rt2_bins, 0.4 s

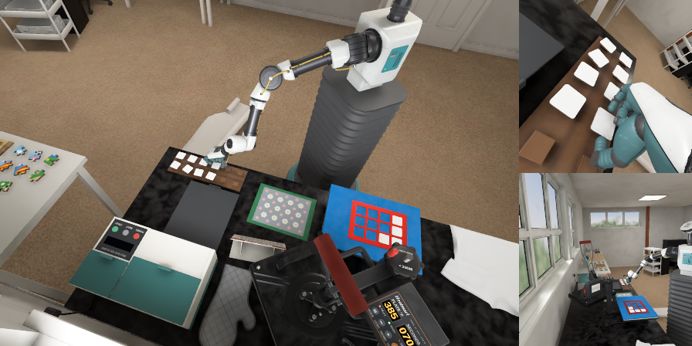R -37 -776 15, 0 0 -100, -65 -76 0, 27, tips 16 17 107, 16 76 108, 6 44 74, -10 40 66, -22 39 60. Base. Camera 754 -942 1124, -50 26 -83, 40 91 4

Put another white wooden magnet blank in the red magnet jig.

0 128 128 127 128 128 128 197 128 133 128 129 123 128 128 128 128 128 128 128 128 128 128 128 128 128
